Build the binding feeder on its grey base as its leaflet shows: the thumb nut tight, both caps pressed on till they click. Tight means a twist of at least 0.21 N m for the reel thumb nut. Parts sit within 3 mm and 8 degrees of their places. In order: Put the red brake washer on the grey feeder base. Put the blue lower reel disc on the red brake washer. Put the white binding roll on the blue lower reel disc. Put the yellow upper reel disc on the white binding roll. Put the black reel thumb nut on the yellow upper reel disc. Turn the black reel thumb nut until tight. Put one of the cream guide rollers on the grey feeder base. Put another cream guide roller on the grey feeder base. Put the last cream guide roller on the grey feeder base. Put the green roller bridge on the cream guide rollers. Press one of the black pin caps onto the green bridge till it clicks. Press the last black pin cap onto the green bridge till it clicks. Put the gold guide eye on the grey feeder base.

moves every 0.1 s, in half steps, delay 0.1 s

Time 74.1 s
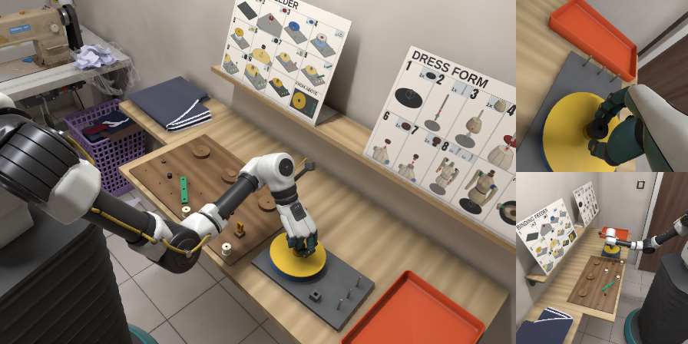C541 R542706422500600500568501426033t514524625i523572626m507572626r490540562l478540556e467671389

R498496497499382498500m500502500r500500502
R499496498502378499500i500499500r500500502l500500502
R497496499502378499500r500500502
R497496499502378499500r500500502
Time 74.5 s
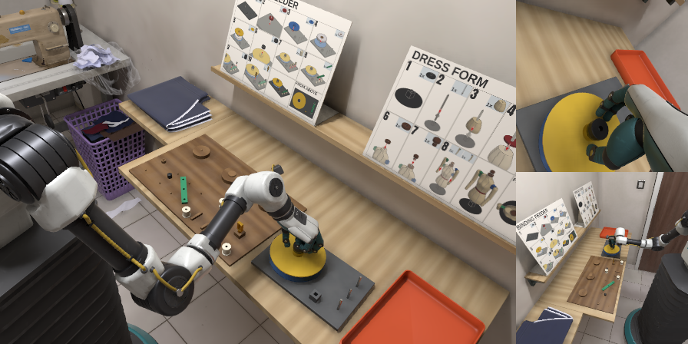C541 R542706422500600500600500494042t515518624i523576626m507576626r490540564l478539558e466673365

R497496499500378500500l501500501
R498496501501382502500
R499494503503396501500
R501494502503412501500
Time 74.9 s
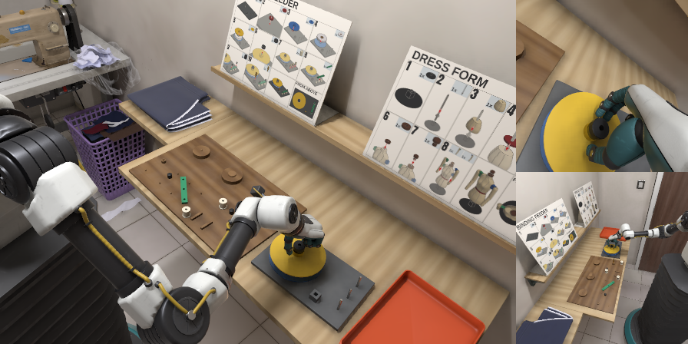C541 R542706421500600499575501567042t515518624i523575626m507576626r490540566l479539559e476658341

R501494502503422501500
R502496499501426502500
R500496500501424502500
R501496502501424502500
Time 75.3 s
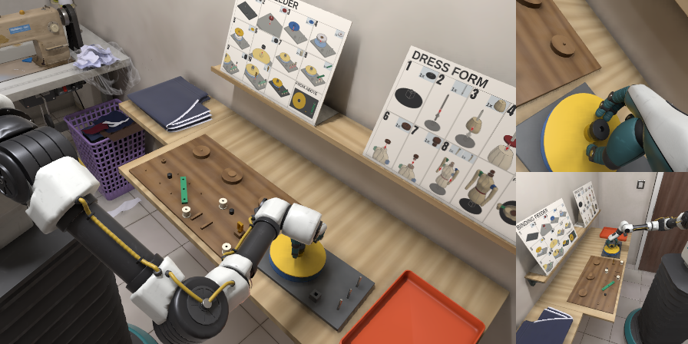C541 R542706421500600499531500595042t515518624i523575626m507576626r490540566l479539560e484646337

R501496502501420502500
R501496502500416500500
R498494501500408500500
R497496502500404500500
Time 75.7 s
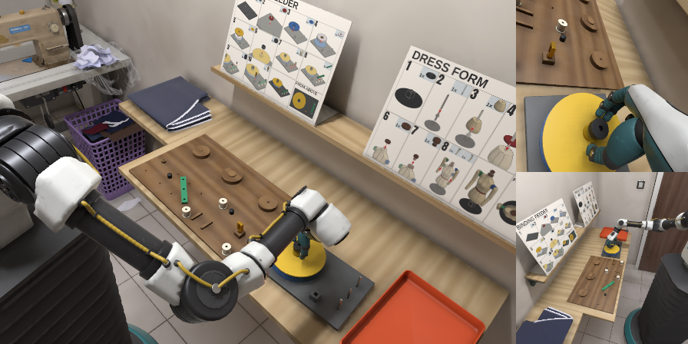C541 R543706421500600500479500598042t515518624i523575626m507576626r490540566l479539560e487648348

R497496502500402500500
R497496502500410500500t500505500i500494500m500494500
R497494502498422501500
R496496500497436499500t500505500i500494500m500494500
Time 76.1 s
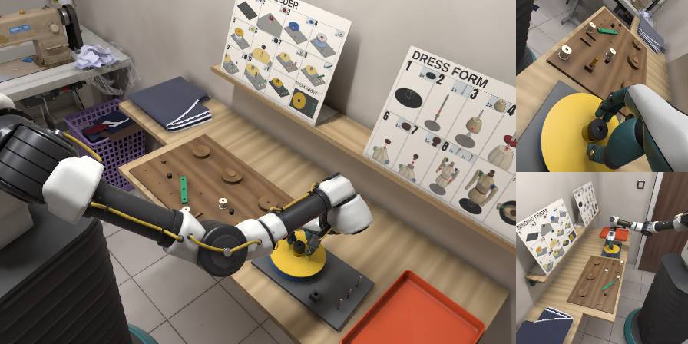C541 R543706422500600501426499568037t515520625i523572626m507573626r490540566l479539560e491649373

R493494499497456499500t500505500i500494500m500494500
R494494497497476499500t500505500i500494500m500494500
Rt500505500i500494500m500494500
R494496494t500500499i500499499m500494499
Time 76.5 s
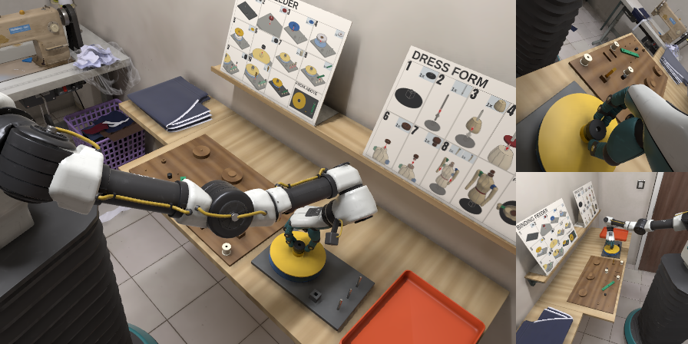C541 R543706422499600501411499546025t515525625i524567626m507565626r490540566l479539560e493642390

Rt500502499i500496499m500498499
Rt501515496i499490497m499493497r500500499l500500499
R497496495499506498500t501515497i499491498m499494498
R497496495499524498500t500503500i500498500m500498500
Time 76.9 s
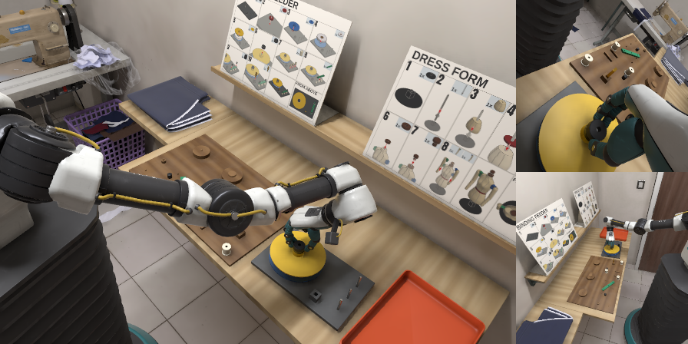C541 R543706422500600501411499546023t514526624i524565626m506563625r490540565l479539559e493641391

R499496494499544498500t500499500i500501500m501500500r500500501l500500501
R498498492499564498500m501500500r500500501
R499498494500580500500t501499500i499499500m500499500
R497498495500592500500
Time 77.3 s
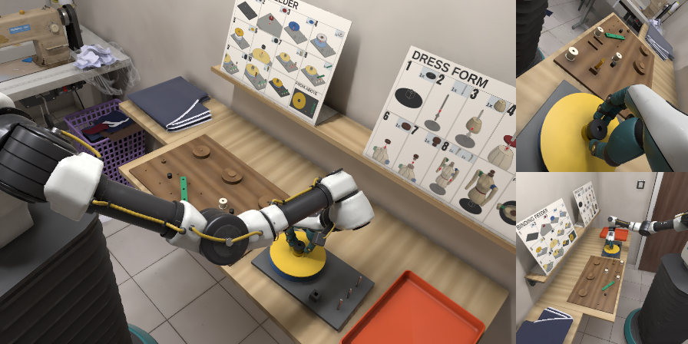C541 R543706422501600500429501571026t514525624i524567626m507566626r490540566l479539560e491648378

R498496497500598500500
R496496498502598499500t500501500m500495499
R496498498502594499500t500503500i500497499m500494498
R496498500502588499500
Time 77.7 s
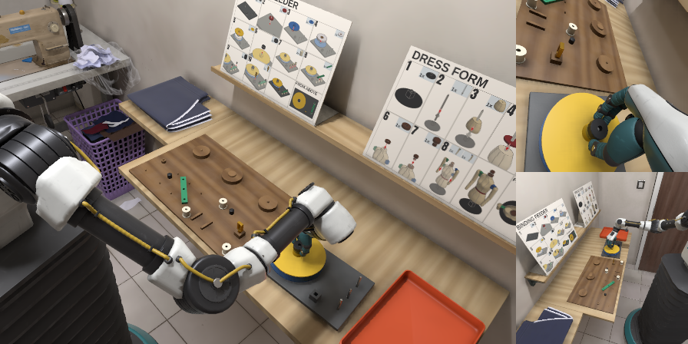C541 R543706421500600499476501597027t514525624i524568627m507567627r490540566l479539560e488649352

R496498500502582499500m499493498
R496498500502578499500i499497499m499493498
R496498500502578499500t501503500i499497499m499492498
R496496500502580499500m500492497
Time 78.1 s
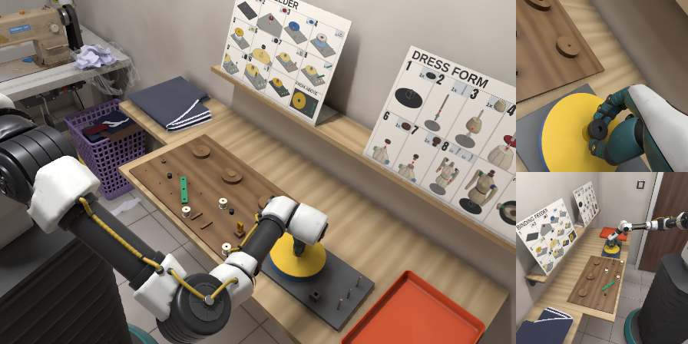C541 R543706421500600499536501593025t514525625i524567626m507566627r490540566l479539560e485646338

R496496500502584499500t501504500m500492497
R496498500500594500500m500492497
R494498501500606500500t501505499i500497499
R495498503499618498500m499491497
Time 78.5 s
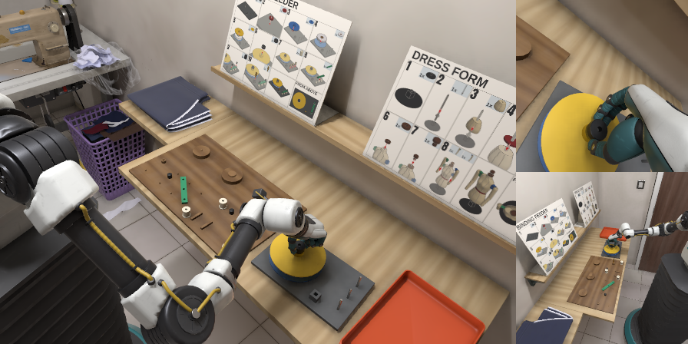C541 R543706421499600500580501559025t515525625i524566626m507565627r490540566l479539560e478655339

R495498503499622498500t500506499i499497500
R495498503499624498500i499497500m499491496
R495498503499624498500t500507499
R495498503500626500500t501508498
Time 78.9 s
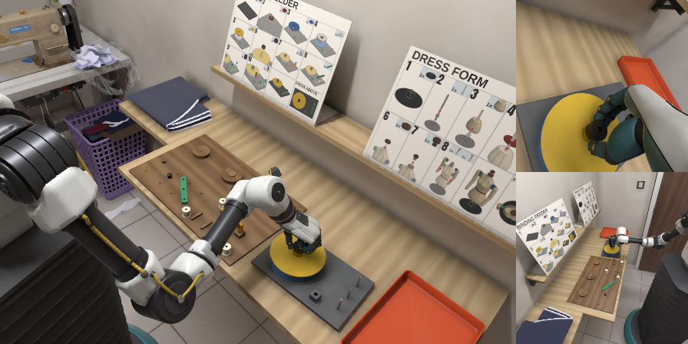C541 R543706421500600501599500485024t515525625i523566626m507564626r490540566l479539560e467672361

R496498505500624500500
R496496505497610499500t501509498
R496496505497590499500t501505498i500501499m500495496
R498496504499556498500t501498499i500510500m500506497
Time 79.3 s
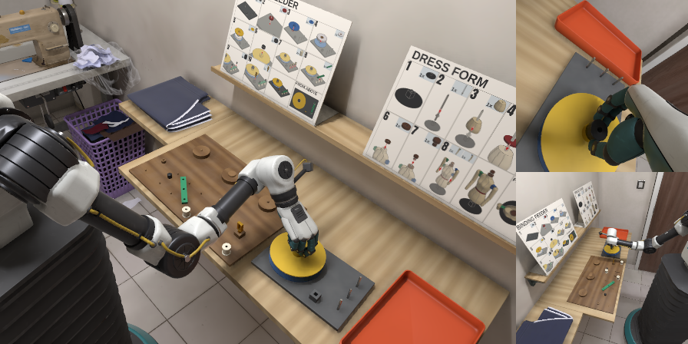C541 R543706421500600500561500421024t514525625i523566626m506564626r490540566l479539560e467672386

R498496504500520500500t501497499i500511499m500508497
R498494501500478500500t502495500m500508498
R497496499500444500500t500495500i500502499m500506500
R497496495500412500500i500499500m500504502
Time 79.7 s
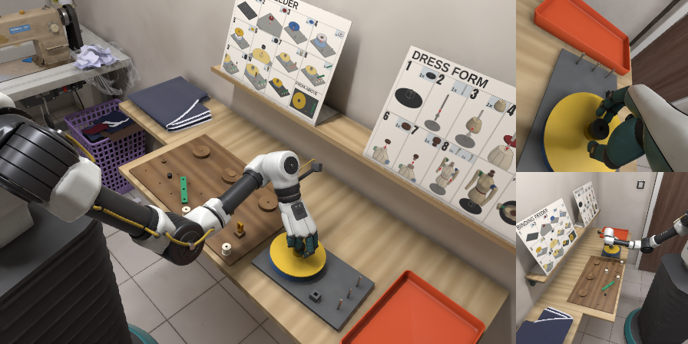C541 R543706422499600500556500417038t516522624i523576625m507573623r490540566l479539560e468669392

R496496498502392499500
R496496498502380499500t500499501
R497496499502378499500
R497496499500378500500
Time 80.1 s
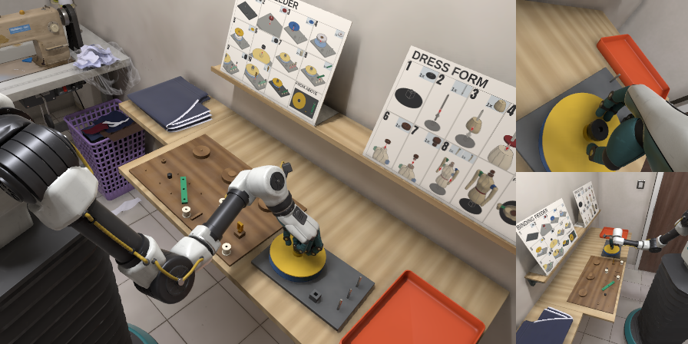C541 R542706421500600500596500473041t515519624i523575625m507576625r490540566l479539560e465674372

R498496501502378499500
R498496501502380499500
R498496501503384501500
R498496501503396501500
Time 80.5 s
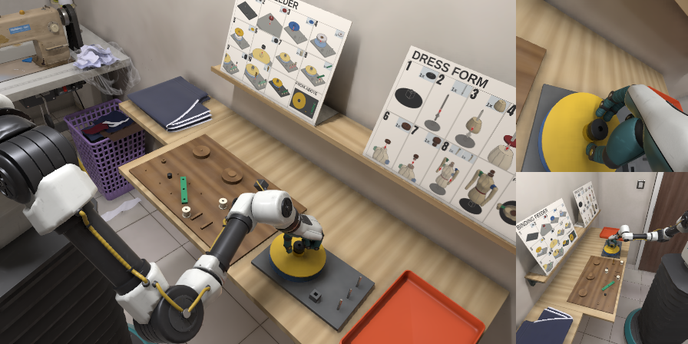C541 R542706421500600499586500550041t515519625i523575625m507576625r490540566l479539560e472664346

R498494501503412501500
R500494500503420501500
R500496500501424502500
R503496501501424502500
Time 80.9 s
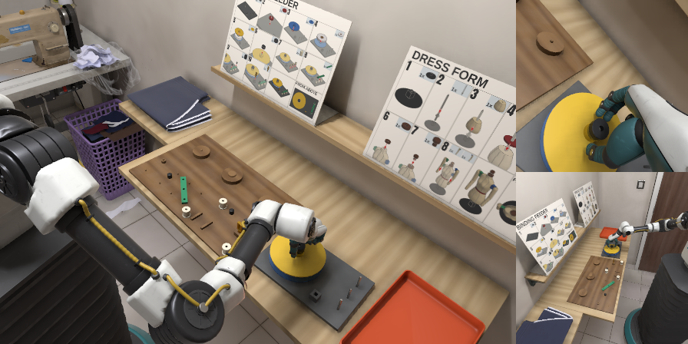C541 R542706421500600500543500590041t515519625i523575625m507576625r490540566l479539560e482648337

R501496502501424502500
R501496502500422500500
R498496501500416500500
R498494501500408500500
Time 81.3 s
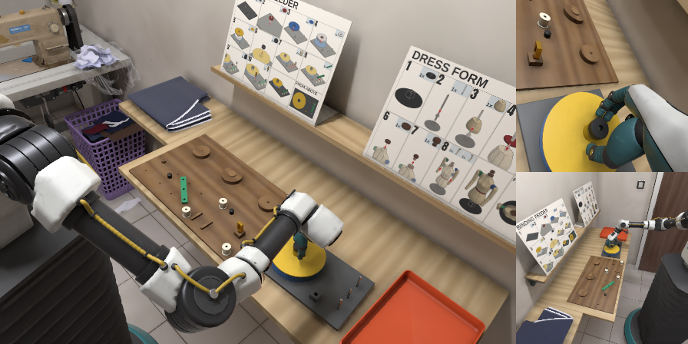C541 R543706421500600499494501600041t515519625i523575625m507576625r490540566l479539560e486647344

R498496501500406500500
R499496503500404500500
R497496502500408500500t500506499i500496500m500496500
R495496503498422501500
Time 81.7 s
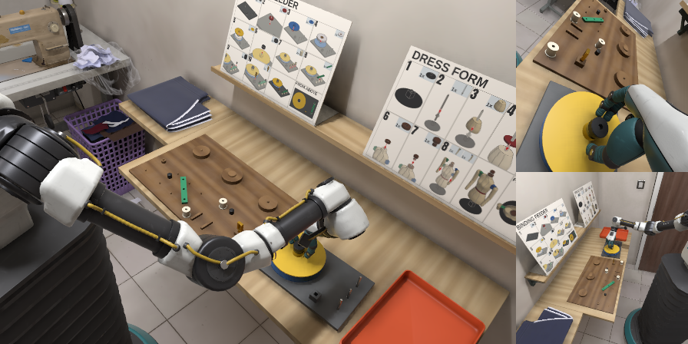C541 R544706421501600501438500578041t515519625i523575625m507576625r490540566l479539560e490650365

R493496499497440499500t500505500i500496501m500496501
R493496499497452499500t500503500i500496500m500496500
R493494495497472499500t500503500i500495500m500495500
R494494497t500504500i500499500m500495500
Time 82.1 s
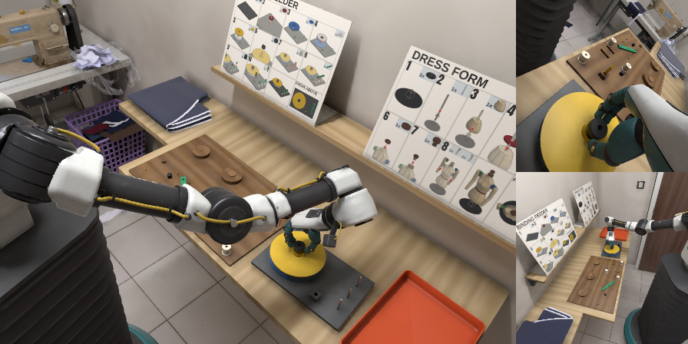C541 R543706422500600502413499548029t515525624i524570626m507570625r490540566l479539560e493643388

R494496494497498499500t500499500m500495500
Rt500501500i500498500m500499500
Rt501513497i499491498m499494498r500500499l500500498
Rt502520494i499489497m499491496r500500497
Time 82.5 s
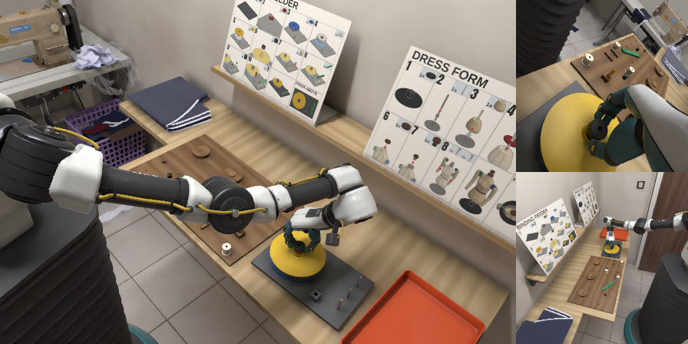C541 R543706422500600501411499546027t515526624i524569626m506567626r490540566l479539560e493640392

R496496498499514498500t501514496i499492498m500493497l501500497
R496496498499532498500t501515496i499491498m500492497r500500497
R496494498499546498500r500500497l501501498
R497494495500562500500t501516496i498490498m500491497l500500498
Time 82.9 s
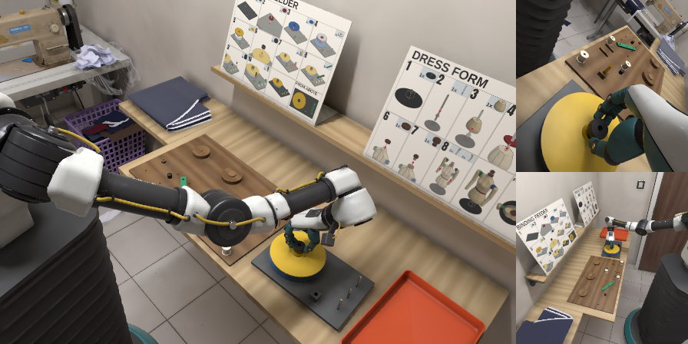C541 R543706422500600500416500554024t515528624i524568625m506566625r491540563l479539557e492644387

R498496497502580499500r500500497l500500498
R498496497502594499500t502515496l500500498
R496496498502598499500t502512497i499491498m500493498r499500497l500501498
R496496498500596500500t501510497i499493498m500494498l500501498
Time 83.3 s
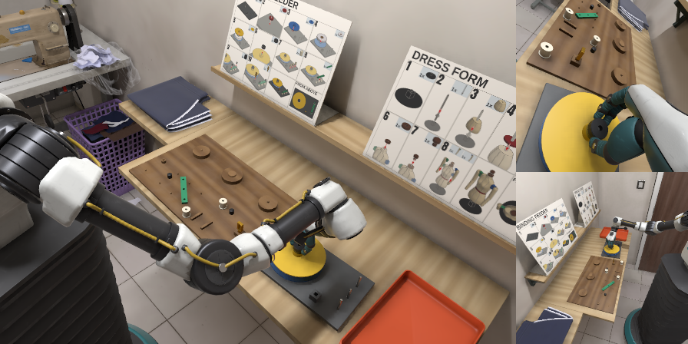C541 R543706421500600500457501590024t515528624i524568626m506567625r491540559l479540554e489650363

R495496499500592500500t501507498i499494498m500495498r500501498l500501498
R496496500502586499500t501506499m500495499
R496496500502582499500r500501499l500501499
R496496500502578499500t502510498i499493499m500493498r499501499
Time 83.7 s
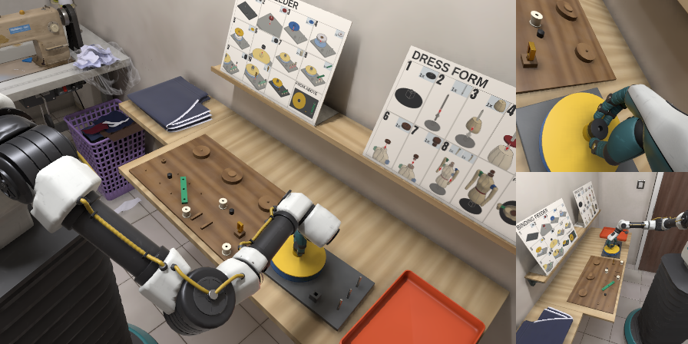C541 R543706421500600499514501599025t514527624i524567625m506567625r490541557l478541552e486647342

R496496500502578499500
R497496502502578499500t502509498r500502499
R497498502500584500500t502507498i499495498m500495498
R497498502500596500500t502506499i499496499m500496499r500501500
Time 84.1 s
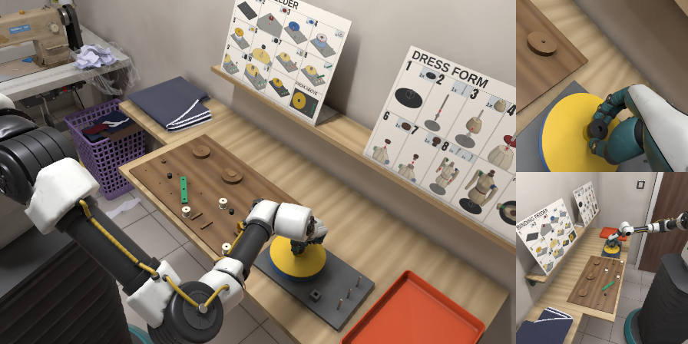C541 R543706421499600500561500580024t514528624i524567626m507567626r490543556l478542551e481649337

R497498502499610498500t502505499m500497499r500500501
R497496502499620498500t502506498m500495498l501499501
R497496502499624498500t502507498i499495499
R498498504499624498500
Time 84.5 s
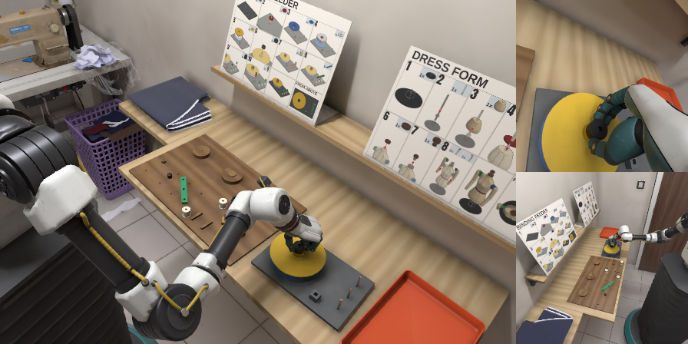C541 R543706421499600501598500520025t515527624i524567626m507567625r490543557l478541552e471666348

R498498504497622499500t502510498i498494498l500500499
R498496504498624501500t502513497i498494498m499494498r500500499l500501499
R498496504498620501500t503514497i499494498
R498496504497606499500t503515496i499493498m500493498
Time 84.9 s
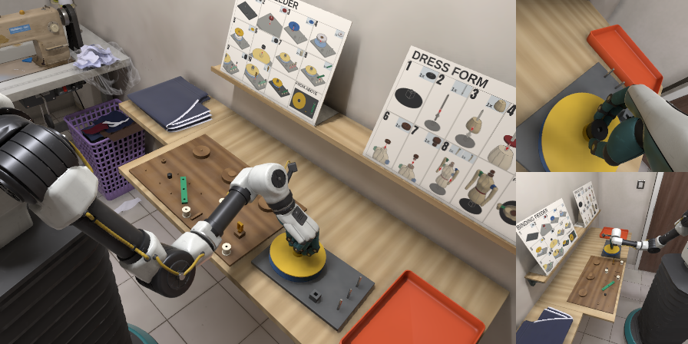C541 R543706421500600501582501443024t515527624i523567625m506566625r490543556l478542551e465674376

R498496504497584499500t502510498i499495499m500495499
R497496502499550498500t501503500i499499500m500499500
R497496502500512500500t500498500i500501500m500501500
R498496501500470500500t501496500i500503500m500503500
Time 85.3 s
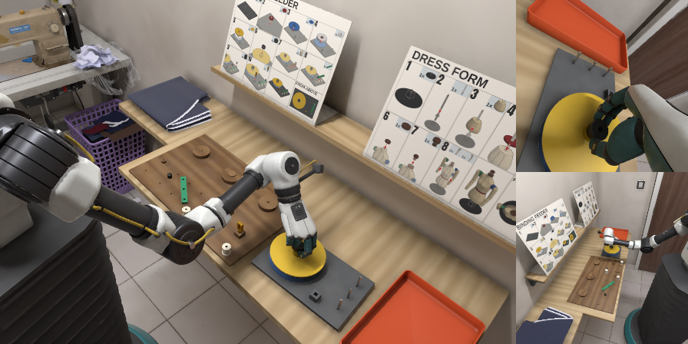C541 R543706422500600500548500412025t514527624i524567625m506567626r490543556l478542551e468669393

R497496499500436500500t501494500i500505500m500505500r500500501
R496496498500408500500t501493500i500507500m500508499r500497503l500498504
R496496498500390500500t500495500i500505500m500506500r500498506l500499504
R499496498500380500500r500499504l501498506
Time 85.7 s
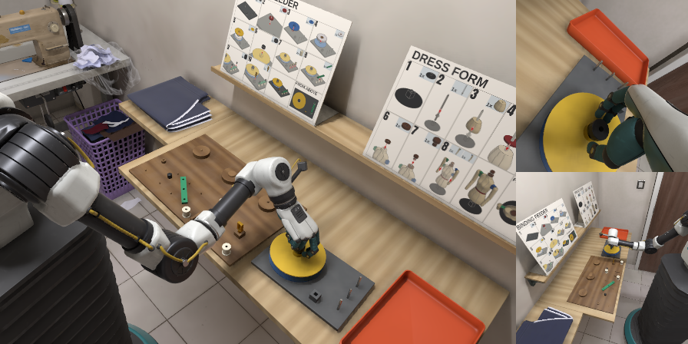C541 R543706422500600500581500441039t515520624i524574625m506574625r490541558l478541553e466673384

R497496499502378499500r500500503
R497496499502378499500r500500502
R497496499502380499500r500500502l500500502
R498496501500380500500r500500502l500500502
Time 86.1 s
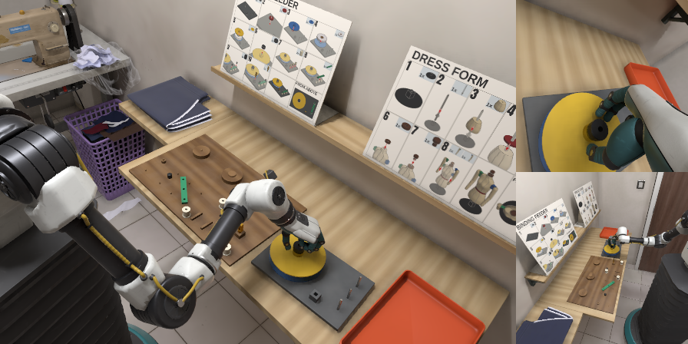C541 R543706421500600500600500507042t515519624i524575625m506576626r490540563l479539558e468671357

R498496501501384502500r500500502
R498494501503398501500r500500502
R500494500503414501500
R502496499503422501500
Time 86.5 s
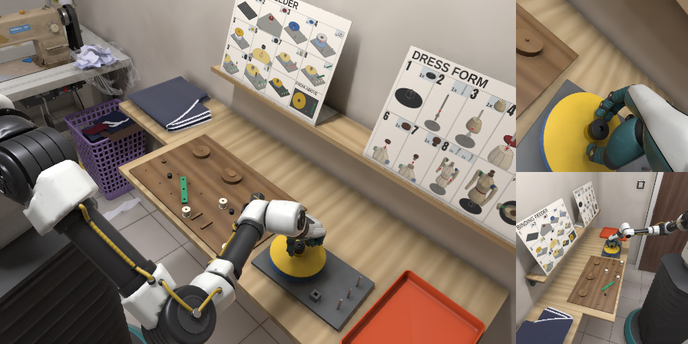C541 R542706421500600499568500573042t515518624i524575625m506576626r490540565l479539560e479654338

R502496499501424502500
R503496501501426502500
R501494502501424502500
R501496502501420502500
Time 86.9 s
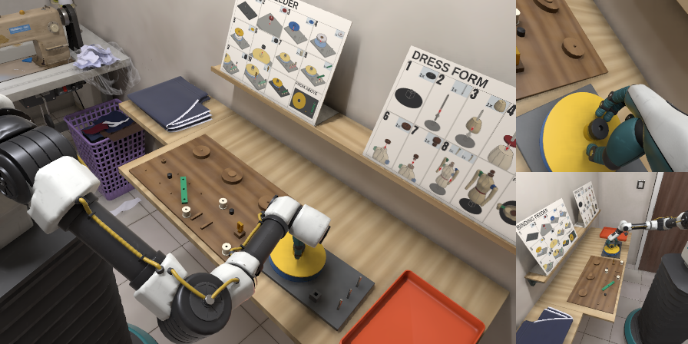C541 R543706421500600500518500598042t515518624i524575625m506576626r490540566l479539560e485646339

R500496500500412500500
R498496501500408500500
R497496502500406500500
R498496504500406500500
